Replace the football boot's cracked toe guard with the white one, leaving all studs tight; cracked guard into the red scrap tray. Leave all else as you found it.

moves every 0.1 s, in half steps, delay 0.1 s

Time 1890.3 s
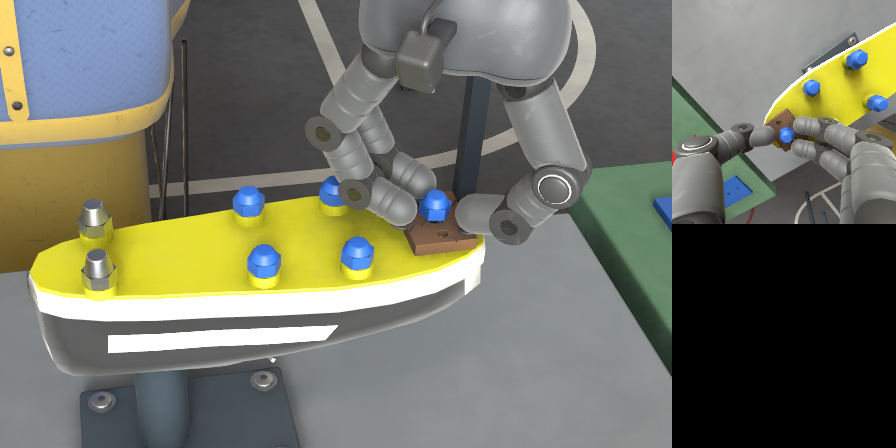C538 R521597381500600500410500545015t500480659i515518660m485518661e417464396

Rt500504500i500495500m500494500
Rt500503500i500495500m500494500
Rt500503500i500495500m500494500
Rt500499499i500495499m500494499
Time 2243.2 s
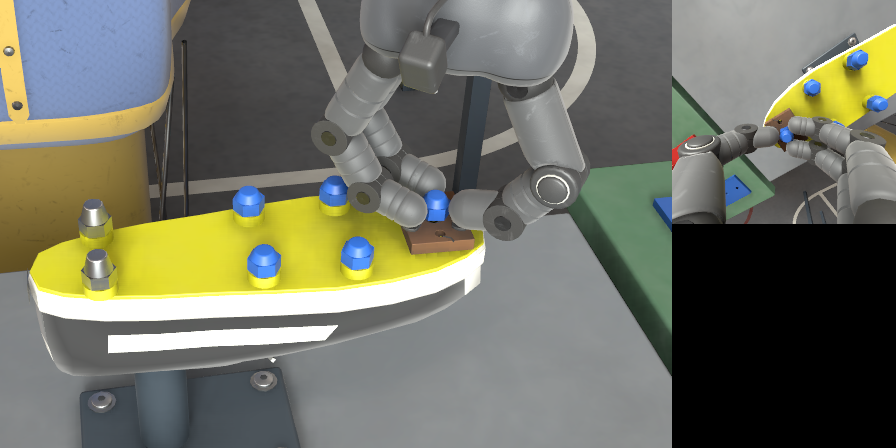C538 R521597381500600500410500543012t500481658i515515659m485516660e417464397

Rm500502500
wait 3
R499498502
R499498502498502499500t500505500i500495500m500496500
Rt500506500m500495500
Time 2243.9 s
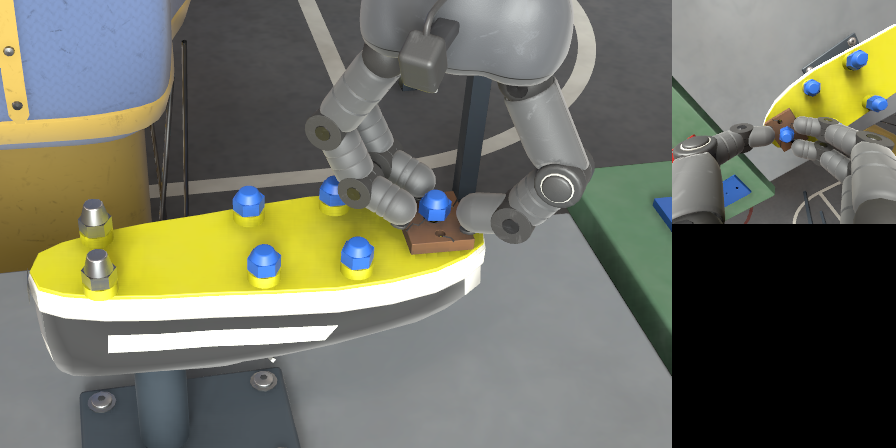C538 R521597381500600500410500543020t500478659i515520660m485520660e417464397

R499498502500502500500i500495500m500495500
Rt500504500i500495500m500495500
Rt500503500i500495500m500495500
Rt500500499i500495500m500495500
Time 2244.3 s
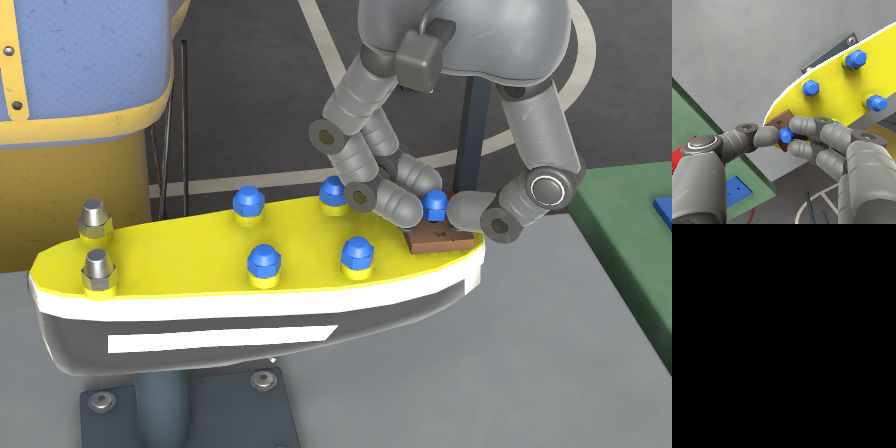C538 R521597380500600500411500545009t500483659i515515660m485515660e417464396

Rt500498500i500495500m500495500
Ri500499500m500494500
Rt500501500i500499499m500499499
R502498501500498500500t500503498i500498498m500498498
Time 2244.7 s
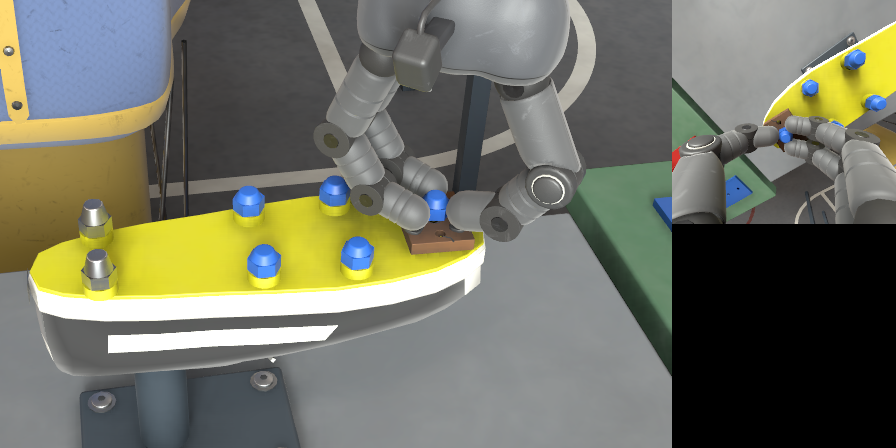C538 R520597381500600500410500545006t500483659i515511661m485511661e417464396

Rt500505498i500496498m500497497
R500498503500498500500t500503498i500497498m500497498
Rt500500501i500499500m500499500
Rt500498501i500501501m500501501
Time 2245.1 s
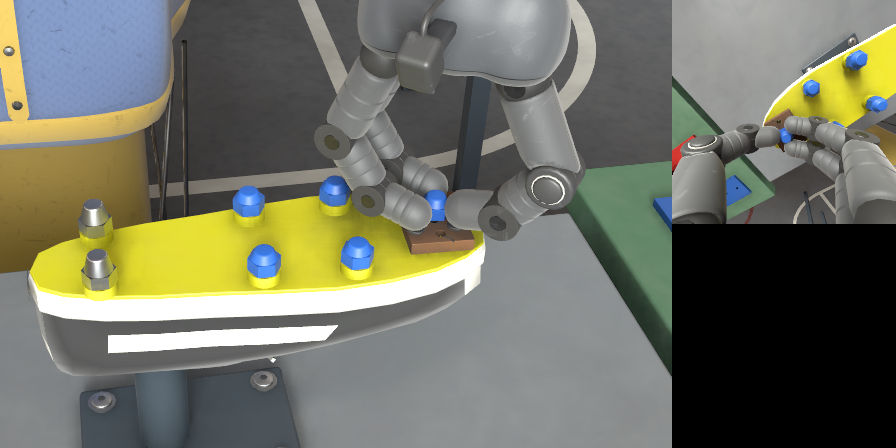C538 R520597381500600500410500543005t500484659i515510660m485512661e417464396

Rt500496501i500503501m500503501
Rt500495500i500504500m500504500
Rt500495500i500505500m500505500
Ri500510499m500509499
Ri500508500m500506500
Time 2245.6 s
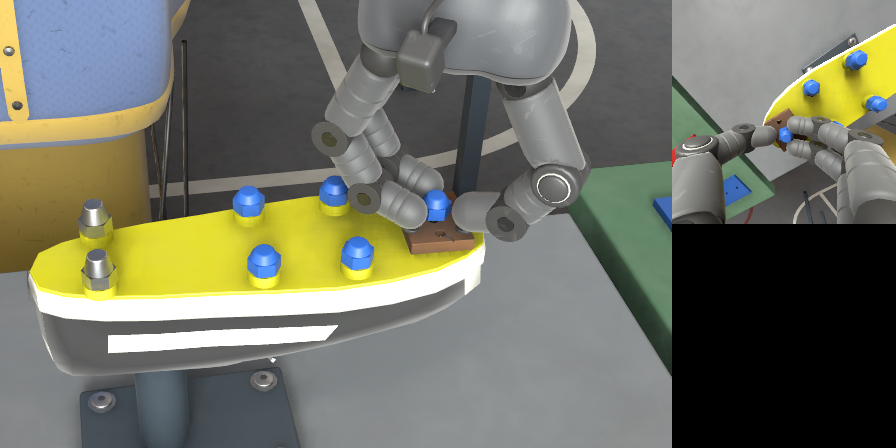C538 R521597381500600500410500543013t500479659i515514661m485515661e417464396

Ri500505500m500503500
Ri500501500
hold
Rt500501500
R500498500
R500498500500502500500t500505500i500496500m500495500
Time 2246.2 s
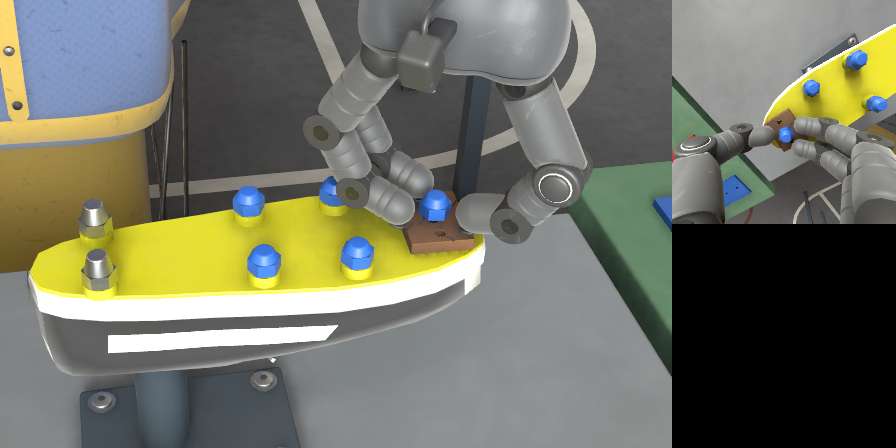C538 R521597381500600500410500543021t500477659i515521660m485521661e417464396

R499498502500504500500t500505500i500495500m500494500
Rt500505500i500495500
R500498503t500504500i500495500m500494500
Rt500503500i500495500m500494500
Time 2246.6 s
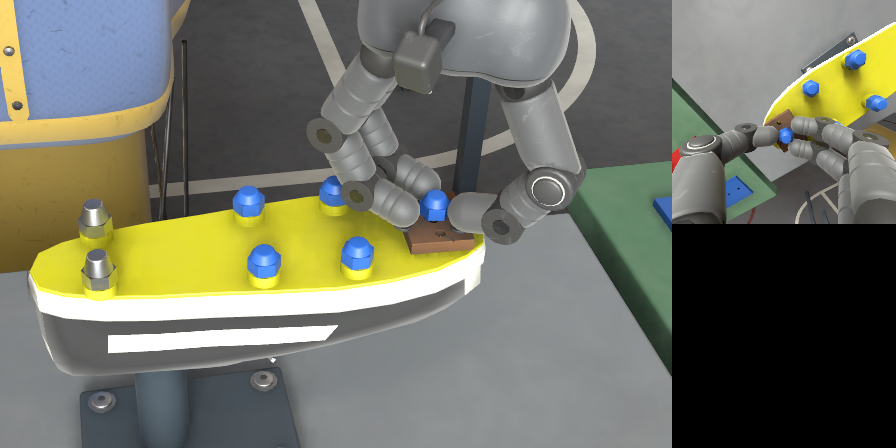C538 R520597380500600500411500545010t500483659i515516660m485515661e417464396

Rt500498500i500495500m500494500
Ri500495500m500494499
Ri500495500m500494499
Rt500502499i500499499m500498498
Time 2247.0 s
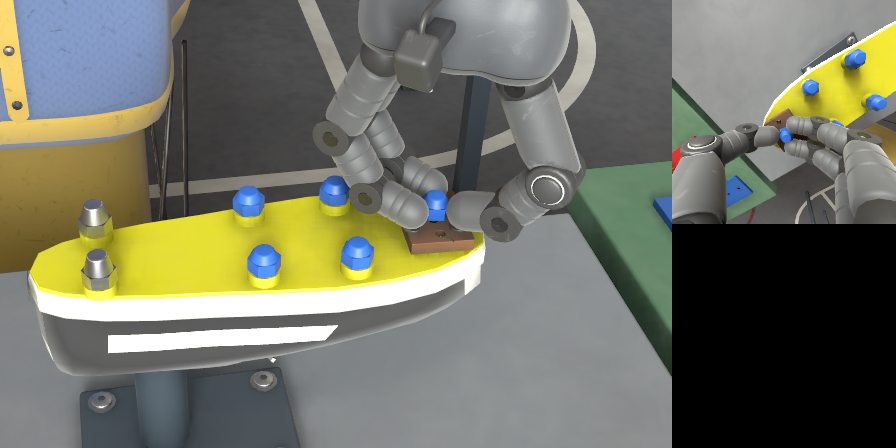C538 R520597381500600500411500545007t500482659i515511661m485511661e417464396

R502498501500498500500t500505498i500499498m500497497
R502500501500496500500t500506497i500498498m500496497
R502498501t500504498m500496498
Rt500499500i500499500m500499500
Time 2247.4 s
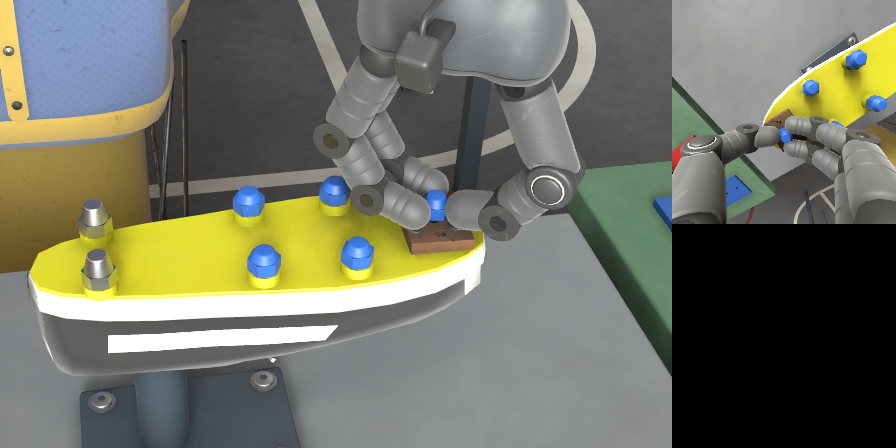C538 R520597381500600500410500543004t500484658i515510660m485511660e417464396

Rt500497501i500501501m500501501
Rt500496500i500502500m500502500
Rt500495500i500504500m500504500
Rt500495500i500505500m500505500
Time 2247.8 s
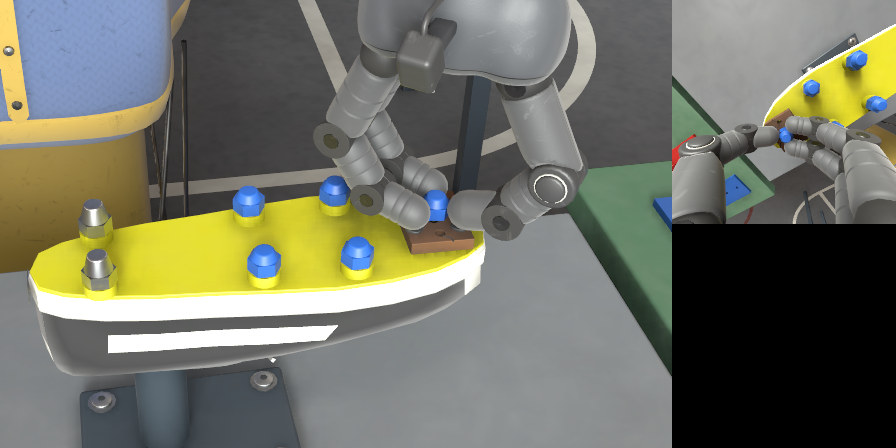C538 R521597381500600500410500543007t500482659i515511661m485512661e417464396

Rt500496500i500510500m500510499
R499498502t500499500i500508500m500510499
Ri500504500m500506499
Rm500501500
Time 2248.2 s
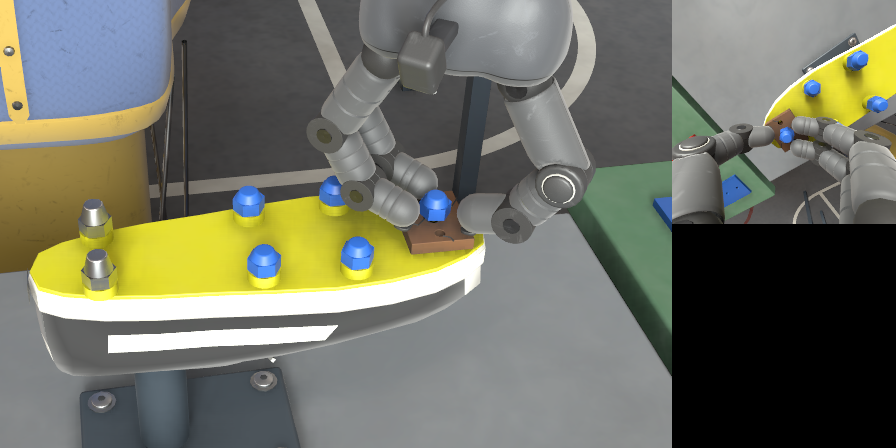C538 R521597380500600500410500543022t500477658i515521660m485522660e417464396

Rm500498500
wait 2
R499498502500502500500t500504500i500496500m500496500
R499498502500504500500t500505500i500495500m500495500
Ri500495500m500495500
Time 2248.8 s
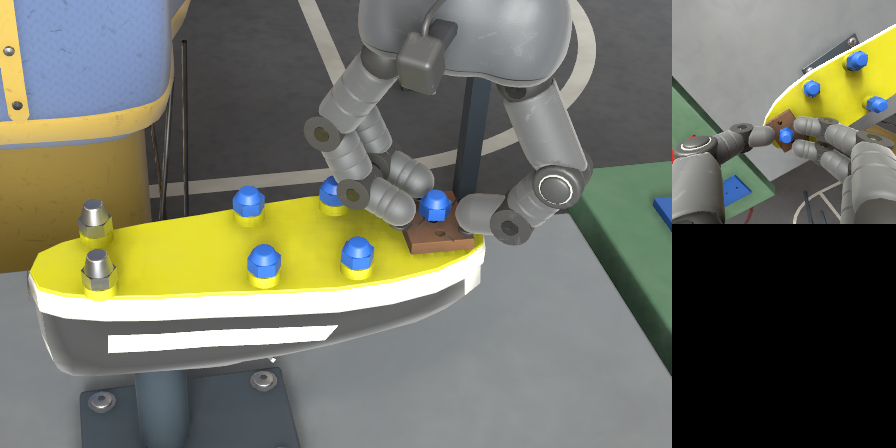C538 R520597380500600500410500544017t500480658i515519660m485519660e417464396

R500498503t500503500i500495500m500495500
Rt500503500i500495500m500495500
Rt500503500i500495500m500495500
Rt500504500i500495500m500495500
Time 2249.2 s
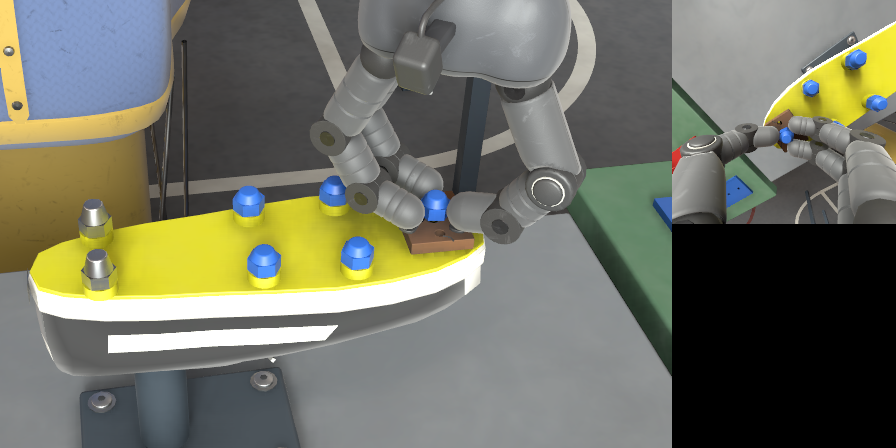C538 R521597380500600500411500545007t500484659i515513660m485514660e417464396

Rt500499500i500495500m500495500
Ri500500499m500494499
R499498502500498500500t500502499i500499499m500498499
R500498503500496500500t500505498i500498498m500498498
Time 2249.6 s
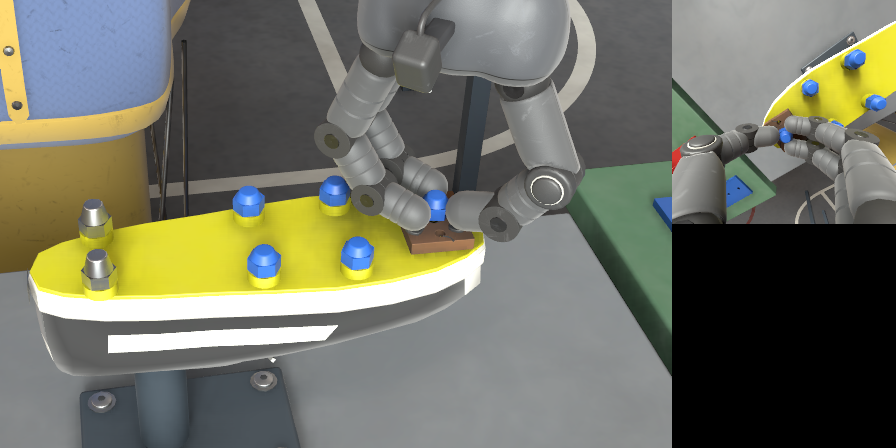C538 R520597381500600500411500545005t500483659i515510661m485511661e417464396

Rt500504498
Rt500500499i500499500m500499500
R499498502t500498500i500501500m500500501
Rt500496500i500503500m500502500
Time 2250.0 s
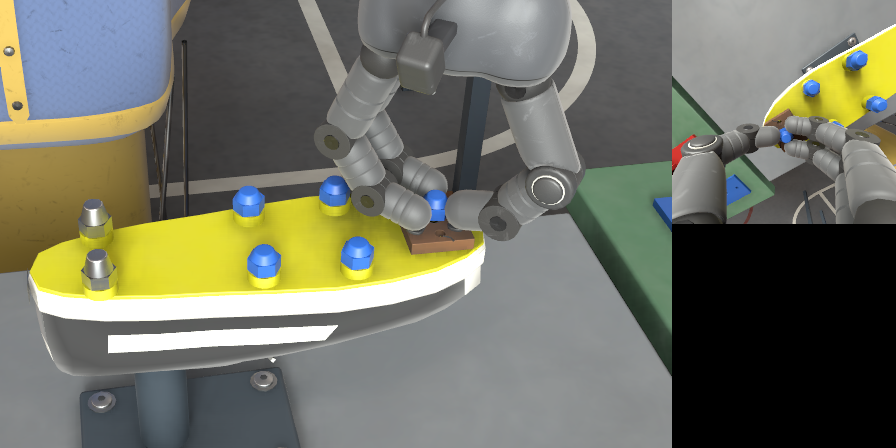C538 R520597381500600500410500543005t500484659i515510660m485512661e417464396

Rt500496500i500504500m500503500
Rt500495500i500505500m500505500
Rt500496500i500508500m500510499
Rt500498500m500510499
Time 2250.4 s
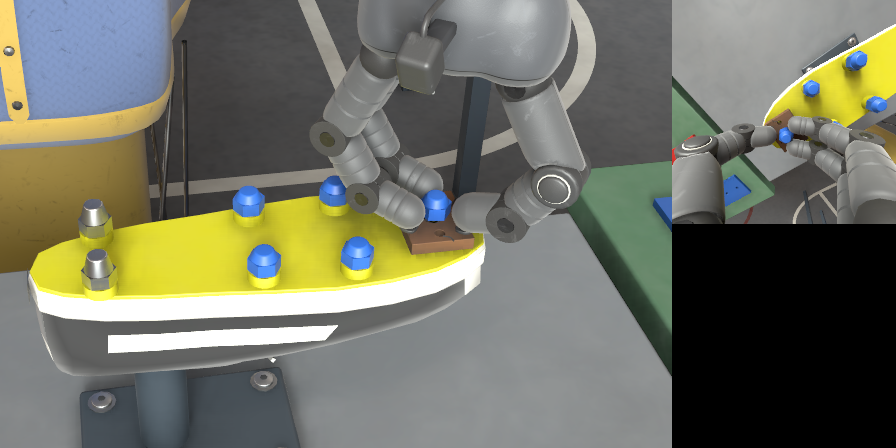C538 R520597380500600500410500543016t500478659i515516660m485517661e417464396

Rm500506499
R500498503m500501500
Rm500498500
hold
Rt500501500
hold
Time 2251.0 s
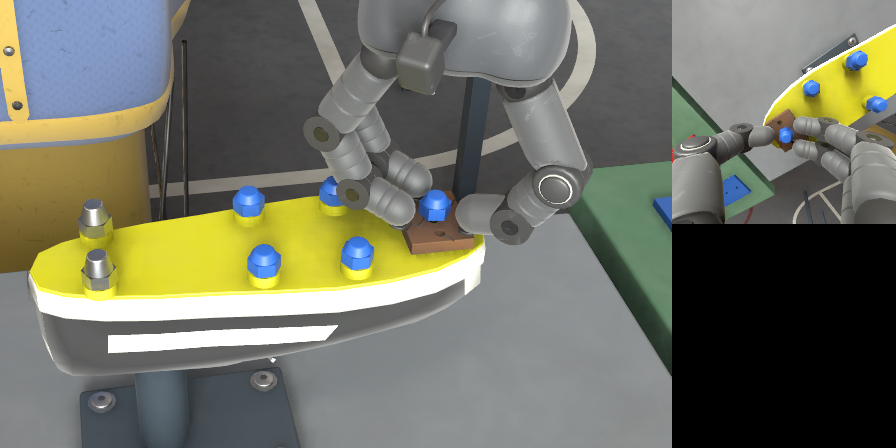C538 R520597381500600500410500543021t500478659i515520660m485521660e417464396

R500498503498502499500
Rt500505500i500495500m500495500
R500498503500502500500
Rt500504500i500495500m500495500
Rt500503500i500495500m500495500
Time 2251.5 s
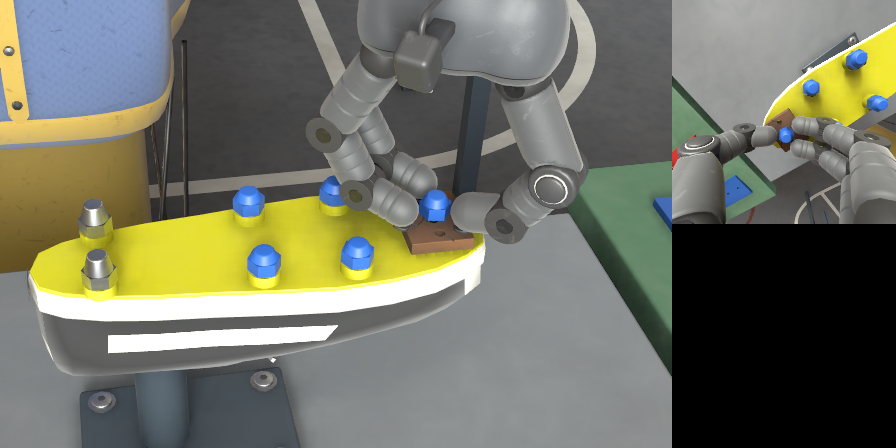C538 R521597381500600500410500544014t500482659i515517660m485518660e416464396

Rt500503500i500495500m500495500
Rt500503500i500495500m500495500
Rt500499500i500495500m500495500
Ri500500499m500495500
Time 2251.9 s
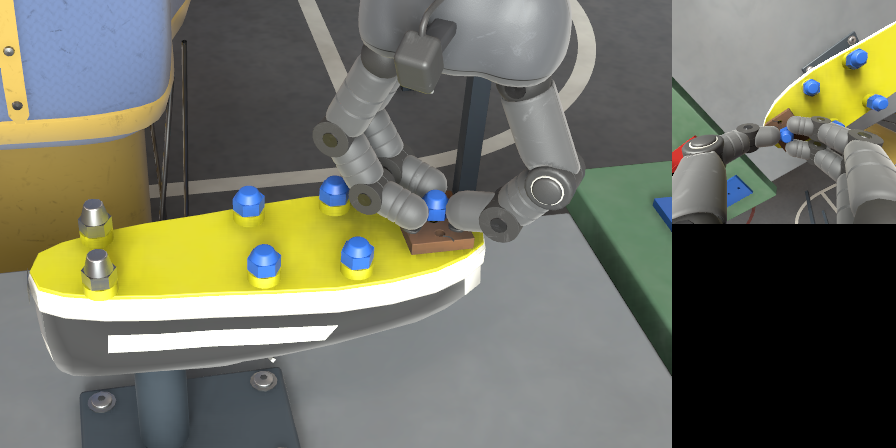C538 R521597381500600500410500545005t500484659i515512661m485512660e417464396

R500498503500498500500t500501499i500499499m500499499
Rt500504498i500498498m500499498
R502498501500498500500t500506497i500496498m500498498
Rt500502499i500498499m500498499
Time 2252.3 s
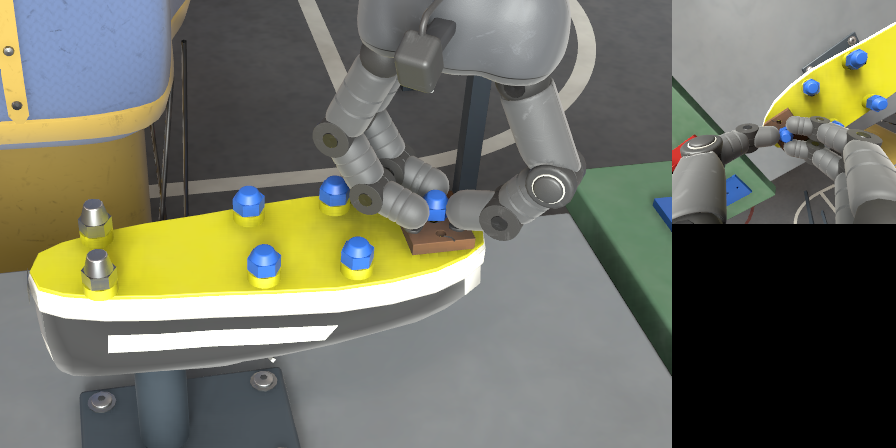C538 R521597381500600500410500544005t500484659i515512660m485511660e416464396

Rt500498501i500500501m500499501
Rt500496501i500502500m500501501
Rt500495500i500503500m500503500
Rt500495500i500505500m500504500
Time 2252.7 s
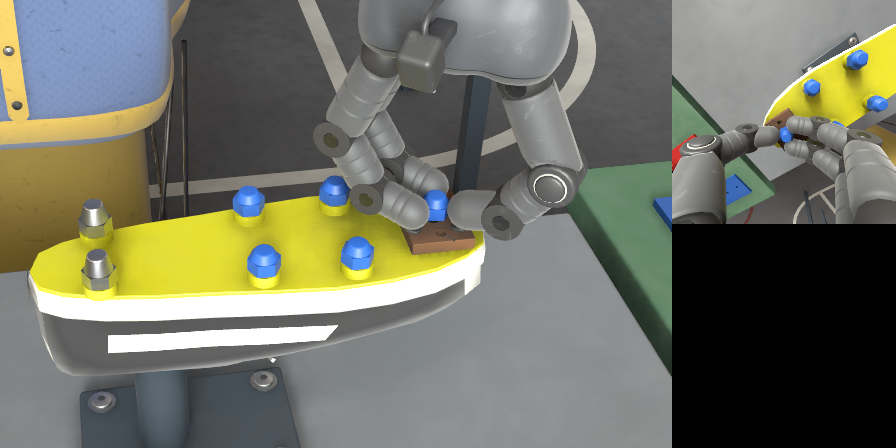C538 R521597381500600500410500543009t500482659i515513661m485512661e417464396

Rt500494500i500508500m500510500
Rt500498500i500507500m500509500
Rm500505500
Ri500501500
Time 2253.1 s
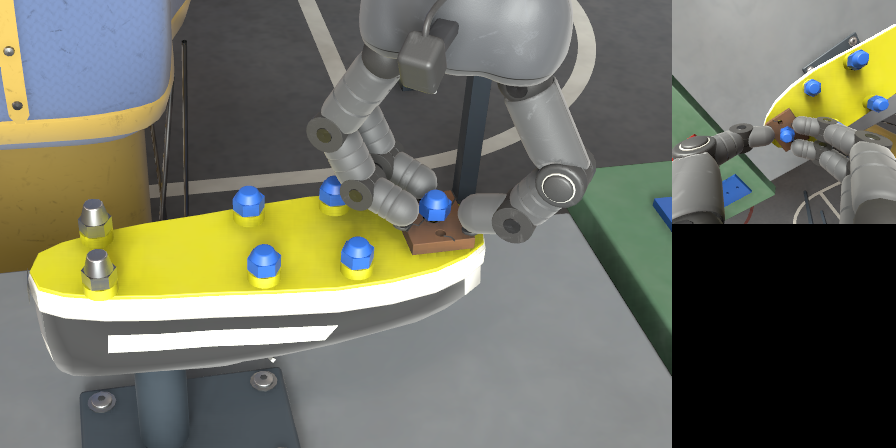C538 R521597381500600500410500543021t500478659i515521661m485521661e417464396

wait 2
R499498502
R499498502500504500500t500505500i500495500m500495500
Ri500494500m500494500
Rt500505500m500494500
Rt500504500i500494500m500494500
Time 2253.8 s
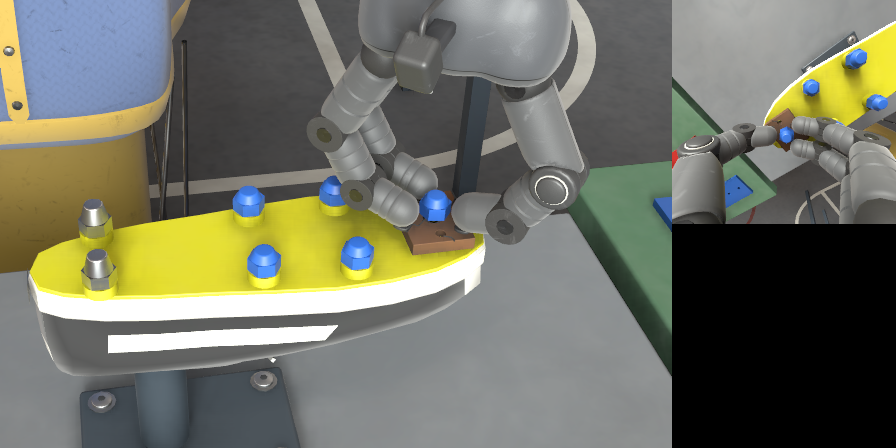C538 R521597381500600500411500545014t500481659i515517661m485518661e416464396

Rt500503500i500494500m500494500
Rt500503499i500494499m500494499
Rt500498499i500499499m500494499
Rt500501499i500499499m500498499
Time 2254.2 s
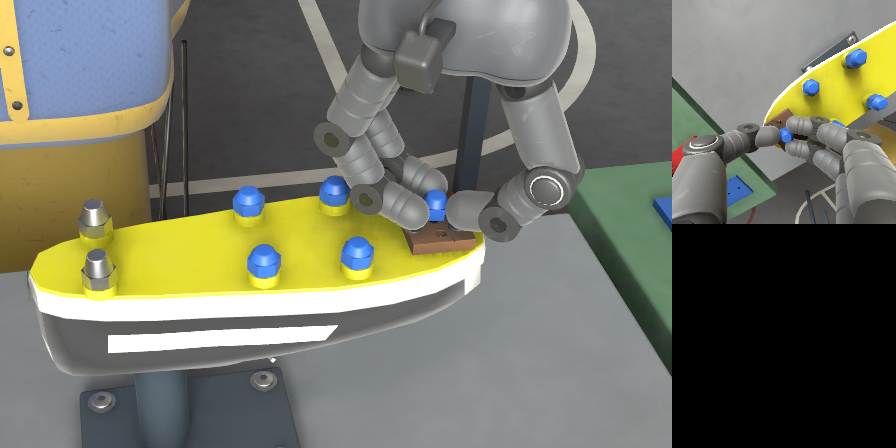C538 R521597381500600500411500545005t500484659i515511661m485512661e416464396

Rt500503498i500498498m500498498
R499498502500498500500t500506497i500496498m500497497
Rt500503498i500497498m500498498
R499498502500498500500i500498499
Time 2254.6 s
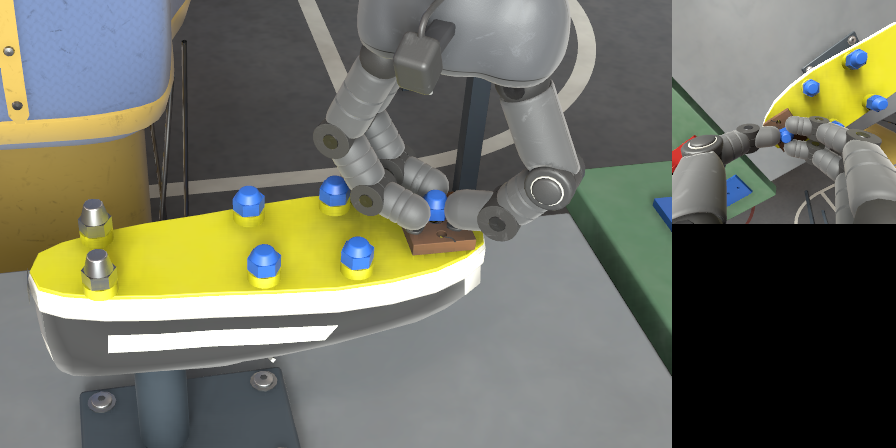C538 R520597381500600500410500544004t500485658i515510660m485511660e416464396

Rt500501500i500499500m500499500
R500496503500498500500t500499500i500501500m500501500
Rt500498500i500503500m500502500
Rt500496500i500504500m500504500
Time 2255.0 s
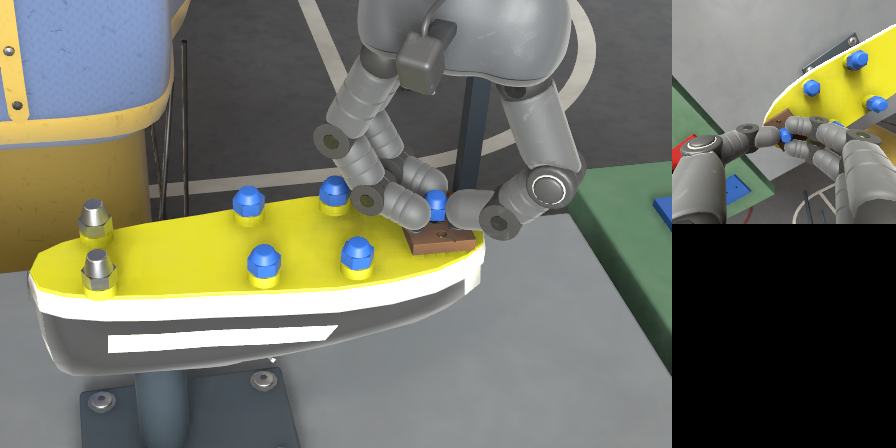C538 R521597381500600500410500543006t500483658i515512660m485512660e416464396

R499498502t500495500i500505500m500505500
Rt500495500i500509500m500509500
Rt500497500i500506500m500506500
Rt500499500
